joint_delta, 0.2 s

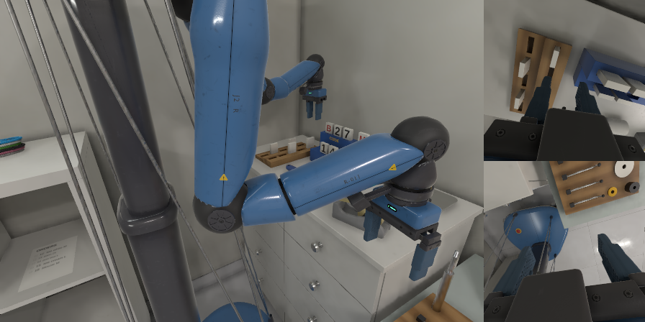R joints 18 -17 129 0 -112 -18, 305 -290 132, 0 0 -100, 0 -100 0, 94. L joints 20 35 72 0 -105 -7, 608 410 188, 4 1 -100, 24 -97 0, 38. Torso joints 845. Base. Camera -62 -545 512, 28 86 -42, 94 -34 -7

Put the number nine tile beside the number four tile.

L516508467502529427500 B500500500
